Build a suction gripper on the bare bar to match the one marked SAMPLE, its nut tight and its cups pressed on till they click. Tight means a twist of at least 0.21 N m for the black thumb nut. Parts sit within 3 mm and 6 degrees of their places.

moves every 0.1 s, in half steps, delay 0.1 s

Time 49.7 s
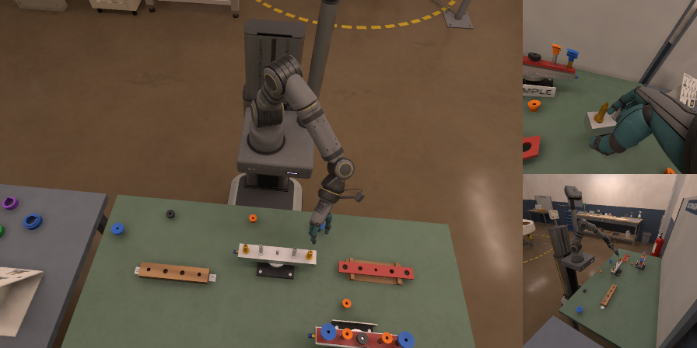C557 R554744347511593464433480428030t513510604i513568606m506537563e517663431

R605518466523456515500
R602520465523456515500
R602520463521454516500
R603522460521454516500
R605522460521454516500
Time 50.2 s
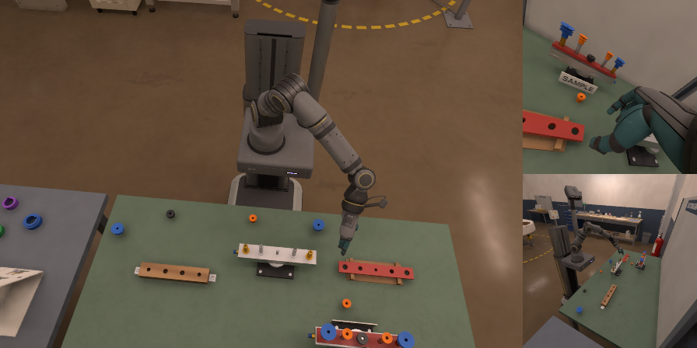C557 R574747341509598482459487410030t513510604i513568606m506537563e523672419

R604524458523454515500
R601526457523456515500
R590524461520460514500
R574522465515466511500
R550514479509476507500
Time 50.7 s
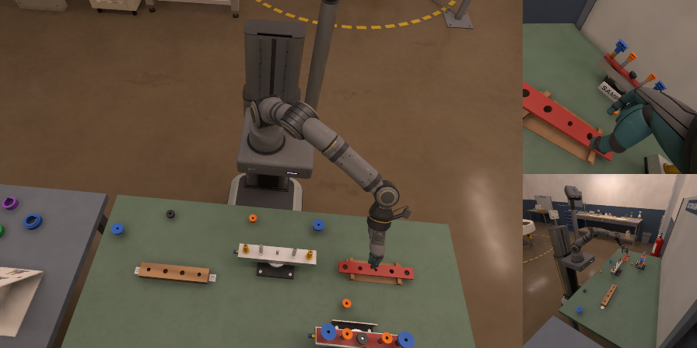C557 R593752334501600498486498401030t513510604i513568606m506537563e532687407

hold
R509502495
hold
hold
hold
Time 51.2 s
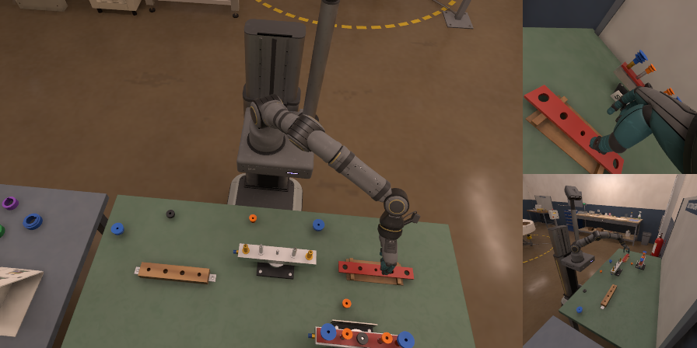C557 R596753332500600500492500400030t513510604i513568606m506537563e534691406

hold
Rt500498500i501503500m499500503
Rt500492501i502510501m499502517
Rt500484500i504514500m498520535
Rt500482498i504517498m498546538
Rm499546526
Rt500493498i502507498m500537509
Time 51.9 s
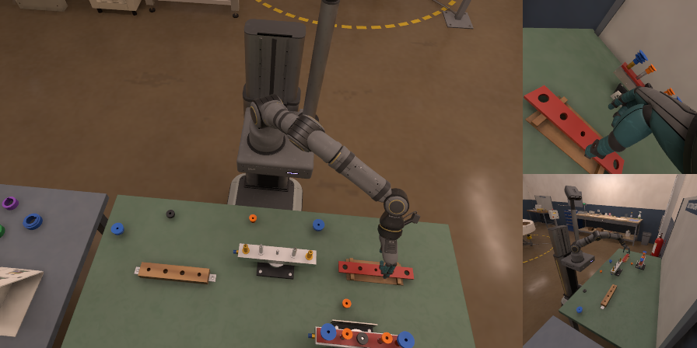C557 R596753332500600500492500400074t513493604i517586605m503572605e534691406

Rm500518500
Rm500508500
R498500501t500508501i500494501m500496500
R498508501t500514501i500487501m500488500
R498516501t500517501i500484501
